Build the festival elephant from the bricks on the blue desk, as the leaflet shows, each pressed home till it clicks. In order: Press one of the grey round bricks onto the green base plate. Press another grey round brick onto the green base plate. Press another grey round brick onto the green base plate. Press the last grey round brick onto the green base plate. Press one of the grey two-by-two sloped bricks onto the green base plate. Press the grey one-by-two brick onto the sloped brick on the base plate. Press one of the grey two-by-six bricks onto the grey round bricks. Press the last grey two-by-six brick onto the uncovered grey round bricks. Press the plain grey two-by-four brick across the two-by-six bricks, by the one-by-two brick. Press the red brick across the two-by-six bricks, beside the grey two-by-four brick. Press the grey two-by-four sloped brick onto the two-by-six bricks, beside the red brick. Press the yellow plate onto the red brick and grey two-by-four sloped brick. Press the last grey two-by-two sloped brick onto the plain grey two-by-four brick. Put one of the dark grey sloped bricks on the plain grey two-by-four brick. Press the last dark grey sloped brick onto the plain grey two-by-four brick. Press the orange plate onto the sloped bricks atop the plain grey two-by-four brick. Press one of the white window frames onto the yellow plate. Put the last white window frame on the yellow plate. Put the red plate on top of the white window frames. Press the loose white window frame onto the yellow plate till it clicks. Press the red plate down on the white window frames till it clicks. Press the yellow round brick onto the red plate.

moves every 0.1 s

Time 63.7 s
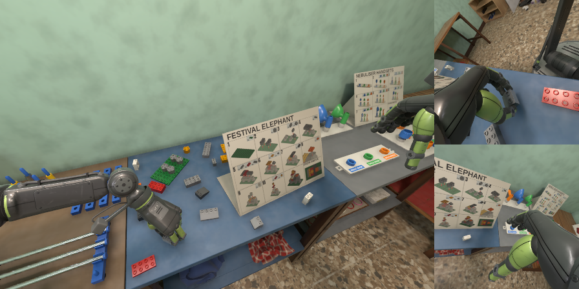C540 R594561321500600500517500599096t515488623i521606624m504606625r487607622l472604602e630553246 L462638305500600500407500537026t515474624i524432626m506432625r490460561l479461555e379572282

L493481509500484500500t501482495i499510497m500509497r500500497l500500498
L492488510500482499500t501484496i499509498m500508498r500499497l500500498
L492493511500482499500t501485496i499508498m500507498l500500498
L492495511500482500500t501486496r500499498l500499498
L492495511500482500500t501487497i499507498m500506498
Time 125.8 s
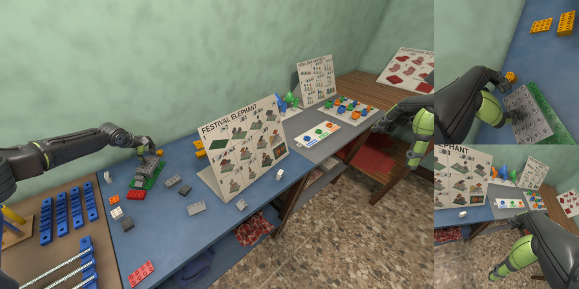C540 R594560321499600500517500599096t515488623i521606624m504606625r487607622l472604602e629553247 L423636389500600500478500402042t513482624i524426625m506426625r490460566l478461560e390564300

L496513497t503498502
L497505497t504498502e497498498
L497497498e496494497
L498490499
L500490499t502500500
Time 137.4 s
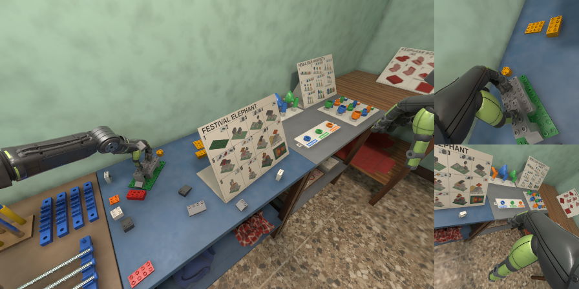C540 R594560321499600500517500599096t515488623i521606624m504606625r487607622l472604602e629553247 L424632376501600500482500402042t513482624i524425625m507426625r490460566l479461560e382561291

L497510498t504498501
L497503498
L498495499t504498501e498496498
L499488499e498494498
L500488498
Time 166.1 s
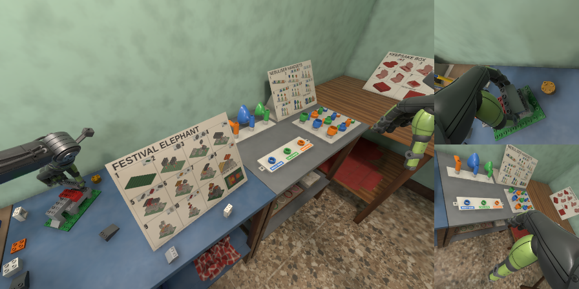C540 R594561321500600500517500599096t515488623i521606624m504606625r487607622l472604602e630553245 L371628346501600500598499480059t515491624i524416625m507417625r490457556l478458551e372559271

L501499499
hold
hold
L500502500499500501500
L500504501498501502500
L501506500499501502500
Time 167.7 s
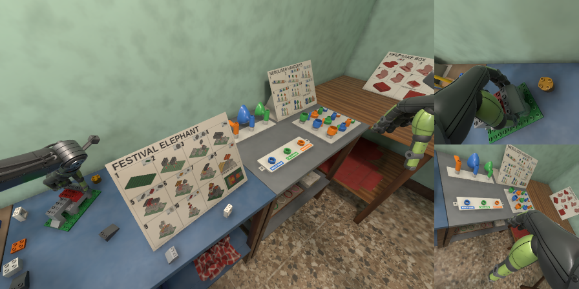C540 R594561321500600500517500599096t515488623i521606624m504606625r487607622l472604602e630553246 L371635346498600499598501479059t514491624i524416625m507417625r490457556l478458551e373561273

L500502499t502488500
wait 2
Lt501490500i500504500m500505499
Lt500497500i500501500m500502500
Lt500501500i500499500m500499500
Lt500503500i500497500m500497500
Lt500505500i500495500m500495500
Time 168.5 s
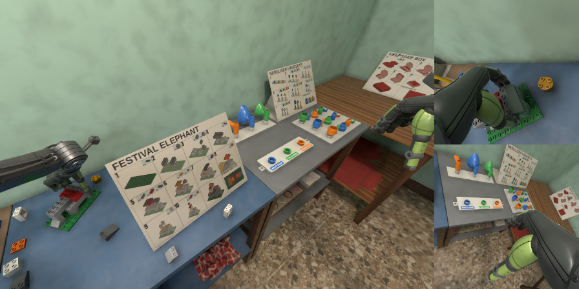C540 R594561321500600500517500599096t515488623i521606624m504606625r487607622l472604602e630553245 L371635346498600498598501479064t514493624i524414625m507415625r490457556l478458551e373561274

Lt500506500i500494500m500493500r500502504l501502503
Lt500503500i500496500m500495500r500501504l500501503
Lm500498500r500502507l501502505
L501497499t501500500l500501503
L501493499r500500504
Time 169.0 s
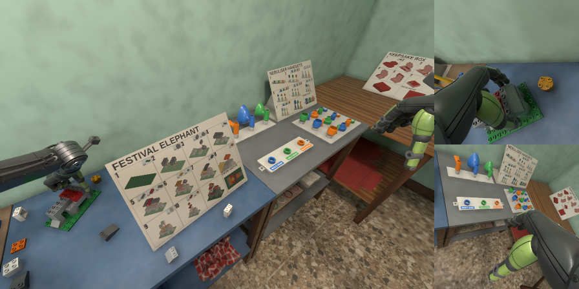C540 R594561321500600500517500599096t515488623i521606624m504606625r487607622l472604602e630553245 L371635346498600498598501479073t515497624i524410625m507409625r490460563l478460556e373561274

L500488499r500500502l500500502
L500483499r500500502
L500482499r500500502
L500488499l500500502
Lr500500501
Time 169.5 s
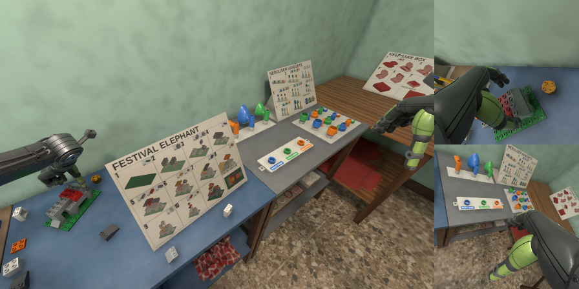C540 R594561321500600500517500599096t515488623i521606624m504606625r487607622l472604602e630553246 L371629346498600499598501479073t515498624i524410625m507409625r490459566l478460559e373560272

hold
Ll501501501
Lt500494500i500505500m499506500
L498499499t500488500i500512500m499512500
L495499499t500488500m500512500
L493499500501500499500t500489500i500510500m500510500
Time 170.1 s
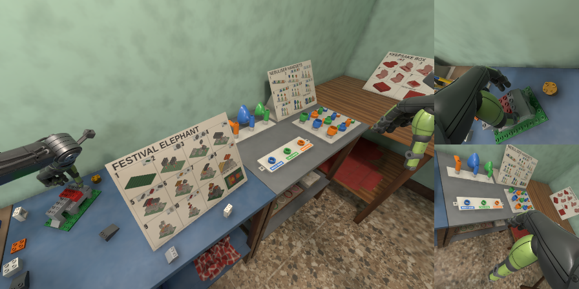C540 R594561321500600500517500599096t515488623i521606624m504606625r487607622l472604602e630553245 L369629346498600499598501479050t515486625i524421626m506421625r490460566l479461560e372560272

L493499501t500494500i500503500m500503500r500500499l500500499
L494500500t500499500i500503500m500503500r500501500
L494500500t500497499i500503499m500503499r500500499
L494499500t501487497i499509498m500508498r500500498l500499498
L494499500501500499500t500496500i500502500m500502500r500499500l500499500
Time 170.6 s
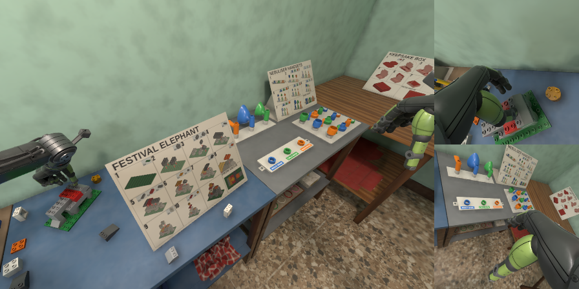C540 R594561321500600500517500599096t515488623i521606624m504606625r487607622l472604602e630553245 L366629347499600499598500479031t516475623i523429624m506429624r490460565l479461558e372560271

L493499500t499503501i500498501m500498501r500500501l500500501
L494500500
L497502500
L499505500t500501500
L500509499
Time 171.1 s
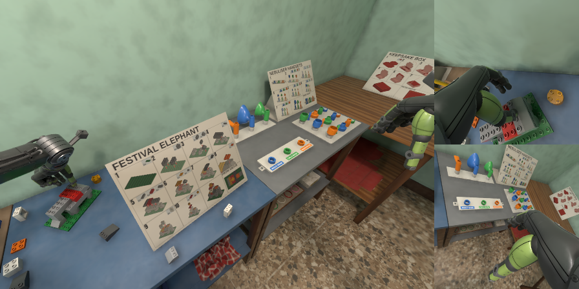C540 R594561321500600500517500599096t515488623i521606624m504606625r487607622l472604602e630553246 L363631348500600500598500479041t514481624i523426626m506426625r490460566l478461559e372560271

L500512499
L500517498
L500521498
L499521498t501501501
L498524498t502502501
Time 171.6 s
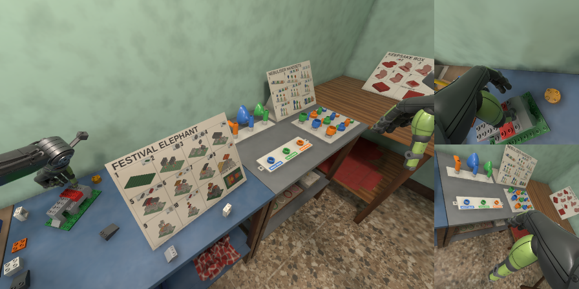C540 R593561321499600500517500599096t515488623i521606624m504606625r487607622l472604602e629553247 L363632350502600502598498479038t513479623i523426626m506426625r490460566l478461559e371561273

Lt503503502
L498522498t504504502
L498514498
L498504498t504504503
L499495498t504504502
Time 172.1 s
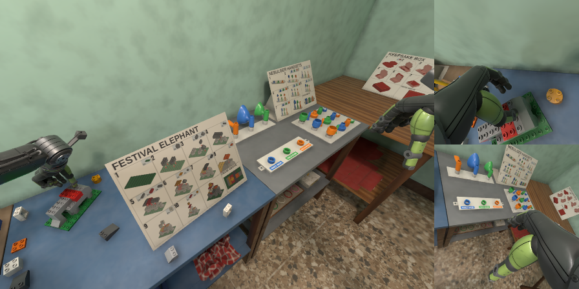C540 R593561321500600500517500599096t515488623i521606624m504606625r487607622l472604602e630553246 L363632348502600500598498479041t516482625i523426626m506426625r490460566l478461559e372560271

L501488499
L502488499t501502501
L501492498t498499500
Lt497498499
Lt498497499
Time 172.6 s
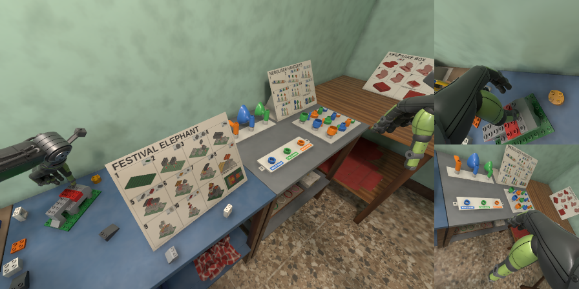C540 R594561321500600500517500599096t515488623i521606624m504606625r487607622l472604602e630553246 L363628348500600500598500479041t516482625i523426626m506426625r490460566l478461559e372560270

hold
Lt499503500i499495501m500504498
L501499499t499512501i497485502m499517488
Lt500523500i496479500m499529468
Lt500525498i494476497m500524459
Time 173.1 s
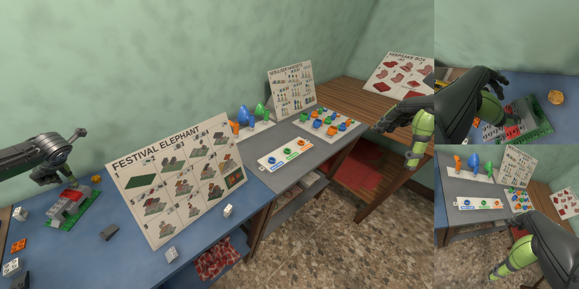C540 R594561321500600500517500599096t515488623i521606624m504606625r487607622l472604602e630553246 L364629348500600500598500479054t515498626i520407627m505451602r490460566l478461559e372560270

Lt500519497i494483496m501512465
Lt500510498m501502485
Lm501501494
Lm500500497
hold
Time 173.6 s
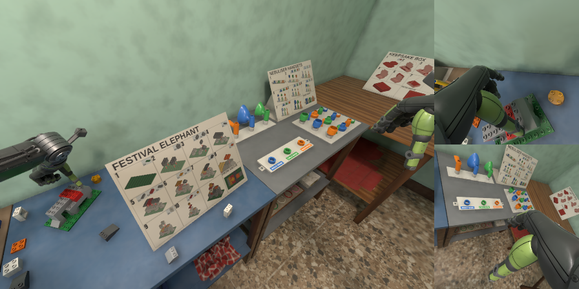C540 R594561321500600500517500599096t515488623i521606624m504606625r487607622l472604602e630553245 L364629348500600500598500479072t515512623i515394623m506457575r490460566l478461559e372560270

hold
L501497499t500499500i500502501
L502490500500502500500t500488501i500518499
L504484501500505500500t500486501
L508485504501509500500t500487499i500513495
L512489506501514500500t500489493i500506493
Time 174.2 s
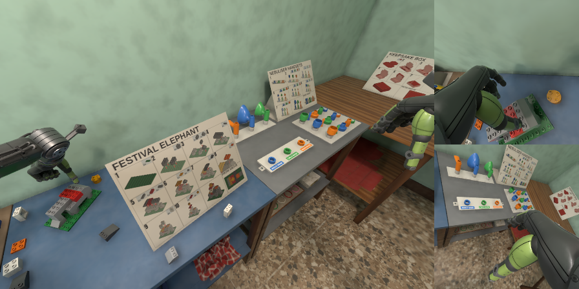C540 R594561321500600500517500599096t515488623i521606624m504606625r487607622l472604602e630553245 L365624349500600500596500472049t515498624i515413622m506456575r490460566l478461559e371559269

L514494508500517500500t500493493i500505492
L515497508500518500500t500497494
L515499509500519500500t500497495i500500499
L515500508500519500500t500496498i500503500m500500499r500500499
L515501508500519500500t500498497i500500499r500499500
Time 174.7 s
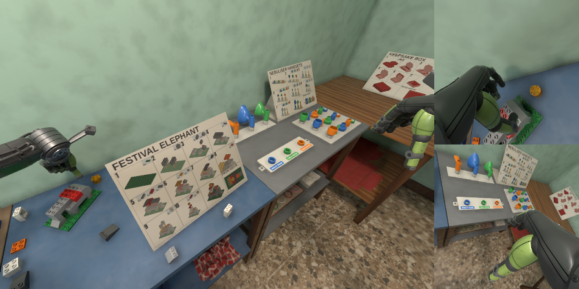C540 R594561321500600500517500599096t515488623i521606624m504606625r487607622l472604602e630553245 L373623354500600500581500442037t515489615i515418615m506456574r490460566l478461559e371559267

L516501508501519500500t500498500i501503499r500500499
L516501509501519500500t500501498i500498499r500500501
L515501509500518500500
L515502509500518500500e500497503
L516502508501519500500
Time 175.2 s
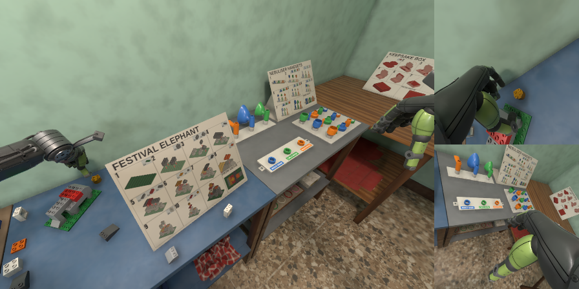C540 R594561321500600500517500599096t515488623i521606624m504606625r487607622l472604602e630553245 L381625359500600499556500417037t515489613i515417614m506456574r490460566l478461560e371559268

L516502508501519500500
L515503508500519500500
L515501509500518500500
L515501509501518500500
L516502508501519500500
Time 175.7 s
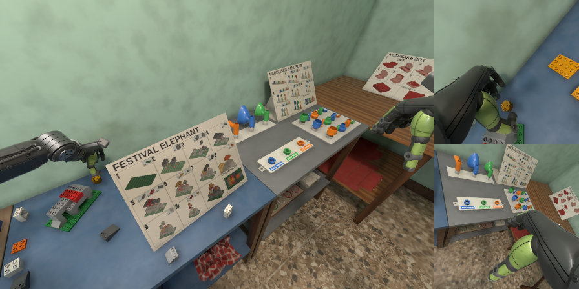C540 R594562321500600500517500599096t515488623i521606624m504606625r487607622l472604602e630553245 L389627364500600500524500403037t515489613i515417614m506456574r490460566l478461560e372560270

L515502508500519500500
L515502509500519500500
L515502509500519500500
L515502508500518500500e504499511
L516501508501518500500e506500514
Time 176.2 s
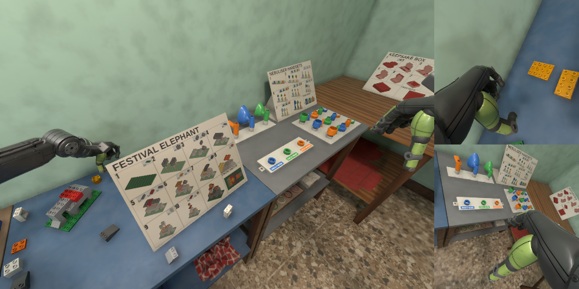C540 R594561321500600500517500599096t515488623i521606624m504606625r487607622l472604602e630553245 L398629369500600499489499401037t515489613i515417614m506456574r490460566l478461560e374560275

L515500509501519500500e506501512
L516502508500519500500
L515503508500519500500
L516503508500519500500
L516502509501519500500
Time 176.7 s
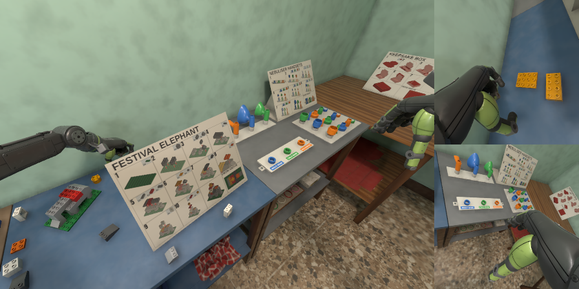C540 R594561321500600500517500599096t515488623i521606624m504606625r487607622l472604602e630553245 L406630374500600500456500410037t515489613i515417614m506456574r490460566l478461560e378562283

L516503509500519500500
L515503508500519500500
L515504508501519500500
L515505508501519500500
L515506508500519501500
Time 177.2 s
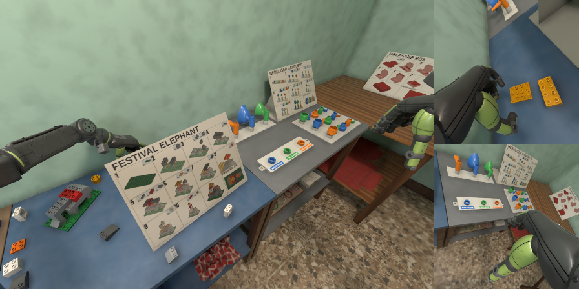C540 R594561321500600500517500599096t515488623i521606624m504606625r487607622l472604602e630553245 L414633379501600500427501431037t515489613i515417614m506456574r490460566l478461560e386567293

L514508508500517501500
L512509507500514500500
L509511504500510500500
L506511501500507500500
L502508500
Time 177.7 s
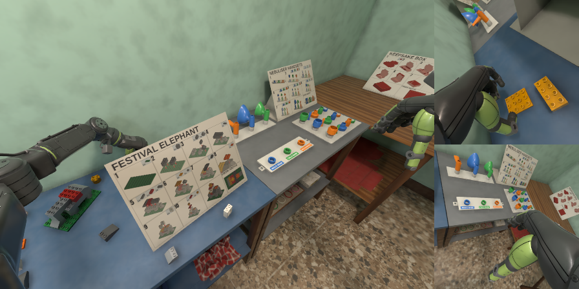C540 R594561321500600500517500599096t515488623i521606624m504606625r487607622l472604602e630553245 L419638383500600500413500450037t515489613i515417614m506456574r490460566l478461560e396572301

hold
L500498499
hold
hold
L499508500
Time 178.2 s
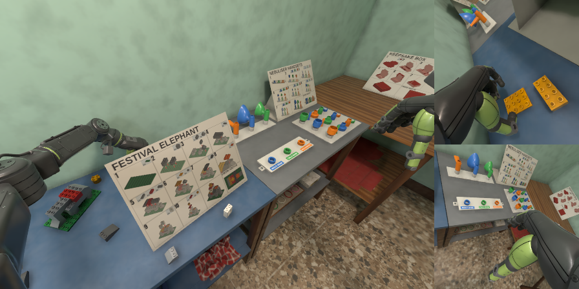C540 R594561321500600500517500599096t515488623i521606624m504606625r487607622l472604602e630553245 L420639383500600500413500451037t515489613i515417614m506456574r490460566l478461560e397573302

L499517502501500501500
L500522501
L500520500e511509505
L500516499e510506505
L500511498
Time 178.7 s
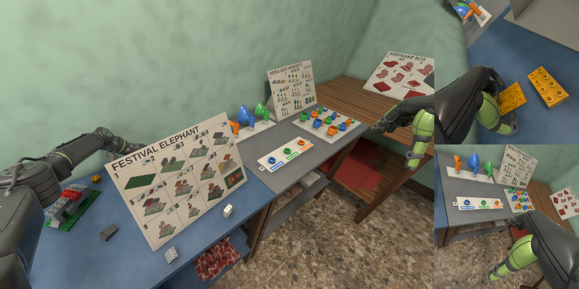C540 R594561321500600500517500599096t515488623i521606624m504606625r487607622l472604602e630553245 L419649384500600500413500451037t515489613i515417614m506456574r490460566l478461560e402577304

L501506498
L500504499
hold
Li500501501
Lt500500501
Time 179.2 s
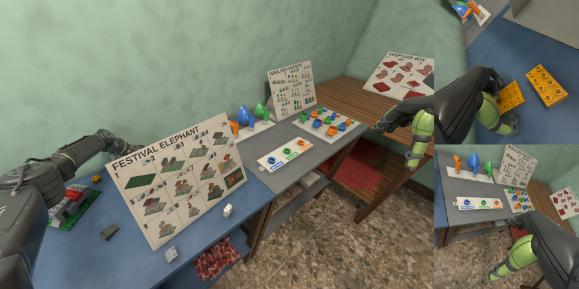C540 R594561321500600500517500599096t515488623i521606624m504606625r487607622l472604602e630553246 L419651384499600501413500451037t515489612i515417613m506456574r490460566l478461560e403578305

hold
Lt500495496i500505494
L500505498t501494494i501505494
L501505498i501504495
L500503498t501496498i501504499
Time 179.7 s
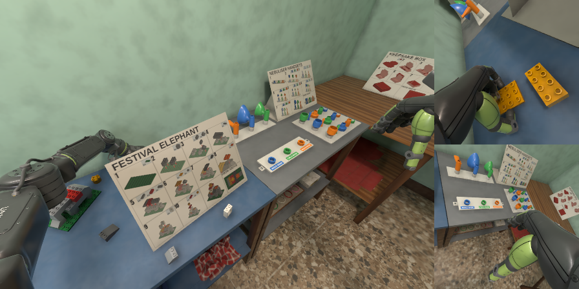C540 R594561321500600500517500599096t515488623i521606624m504606625r487607622l472604602e630553245 L419652384499600500413500451029t516484607i516423608m506456574r490460566l478461560e403579305

L500501498t500496500i500505500
L500502498t500497500i500503500r500500499
Lt500492499i501507498m500500498r500500497l501500498
Lt501487497i502511496m500500497
Lt501487497i502511496m500500497r500500497l501499497
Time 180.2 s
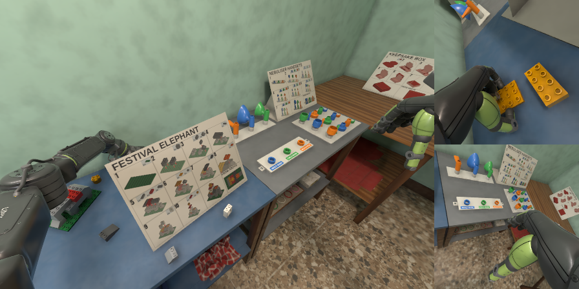C540 R594561321500600500517500599096t515488623i521606624m504606625r487607622l472604602e630553245 L419652384500600501413500451026t516482607i516425607m506456572r490460564l479461558e404579305

Lt501486497i502513496m500500497r500500497
Lm500500497r500500497l501500498
Lm500500497r500500497l500500498
Lm500500497r500500497l500500498
L500499498
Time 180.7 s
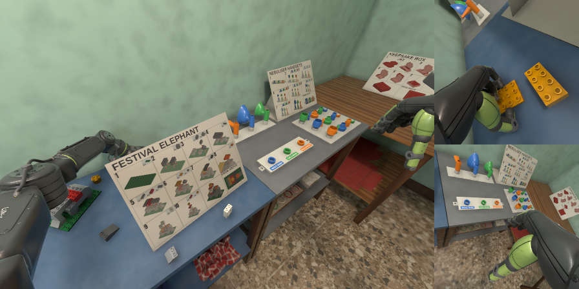C540 R594561321500600500517500599096t515488623i521606624m504606625r487607622l472604602e630553245 L419652384499600501413500451026t516482607i516424607m506456567r490460560l479460554e404579305

L500496498m500500497r500499497l500499498
L500492499
L500489499
L500485499m500499498r499499499l500499498
L500480499
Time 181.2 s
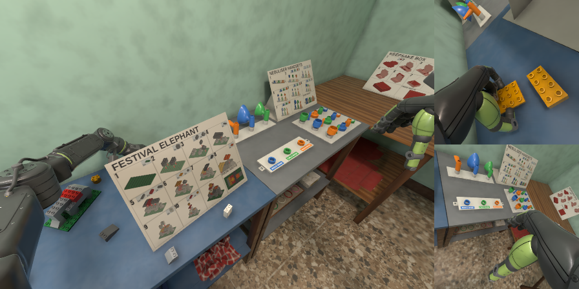C540 R594561321500600500517500599096t515488623i521606624m504606625r487607622l472604602e630553245 L419649383499600501413500451026t516482607i516425607m506456564r490459557l478459552e401577304

L503472499500499500500
L507466500500498500500r500499499
L513463502500496499500
L518462502500493499500e491479499
L520463502500492500500
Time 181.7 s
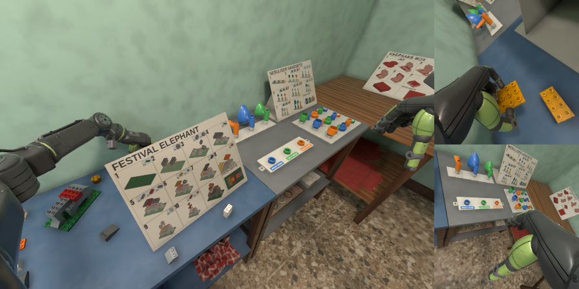C540 R594561321500600500517500599096t515488623i521606624m504606625r487607622l472604602e630553245 L424632384500600500416500445027t516482607i516425607m506455563r490458556l478458551e395568301

L521464502500493500500
L517470502500494500500
L513477502500495500500
L507487500
hold
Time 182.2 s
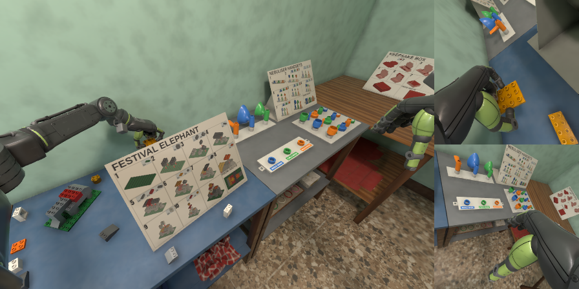C540 R594561321500600500517500599096t515488623i521606624m504606625r487607622l472604602e630553245 L432619386499600500422500437027t516482607i516425607m506455563r490458556l478458551e393561301

hold
hold
B500500503
B500500513
B501500528
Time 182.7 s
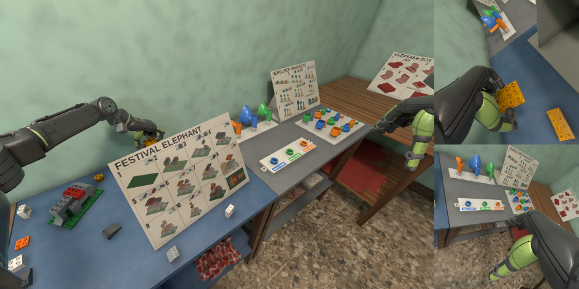C540 R594561321500600500517500599096t515488623i521606624m504606625r487607622l472604602e630553244 L432618386500600500422500437027t516482607i516425607m506455563r490458556l478458551e394561302

B501500542
B501500554
B501500563
B501500570
B501500573
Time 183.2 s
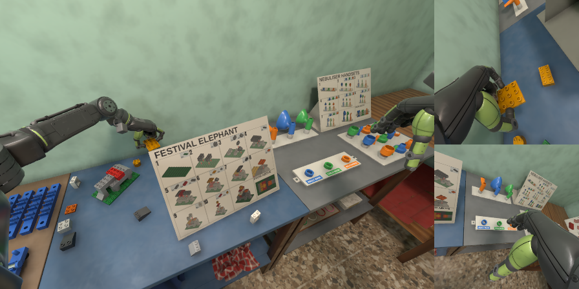C540 R594561321500600500517500599096t515488623i521606624m504606625r487607622l472604602e631553241 L432619386500600500422500437027t516482607i516425607m506455563r490458556l478458551e395561304

B501500573
B501500569
B501501564
B501501555
B501500543
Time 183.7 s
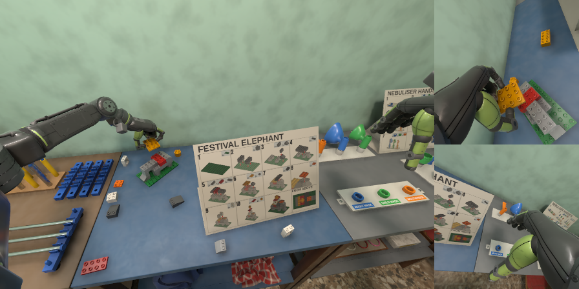C540 R594561321500600500517500599096t515488623i521606624m504606625r487607622l472604602e631553243 L432619386500600500422500437027t516482607i516425607m506455563r490458556l478458551e395561302

B501500530
B500500514
hold
hold
hold
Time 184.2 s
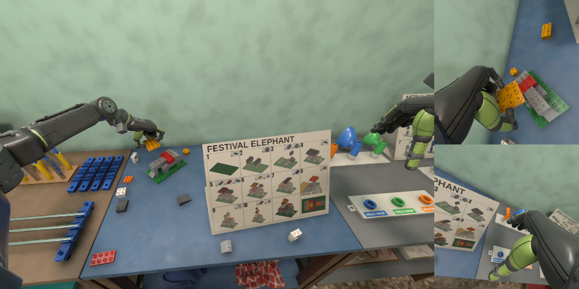C540 R594561321500600500517500599096t515488623i521606624m504606625r487607622l472604602e630553245 L432618386500600500422500437027t516482607i516425607m506455563r490458556l478458551e393561301

hold
hold
L508503501500497500500
L516507502500494500500
L525511503500492500500
L528514505500491500500
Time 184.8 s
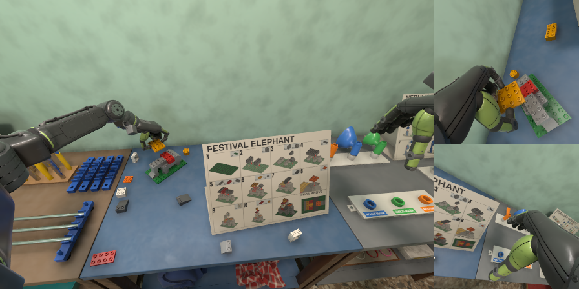C540 R594561321500600500517500599096t515488623i521606624m504606625r487607622l472604602e630553245 L438622387500600500427500432027t516482607i516425607m506455563r490458556l478458551e395562302

L524519504500492500500
L516521502500494500500
L507519500
L502514500
L500507499
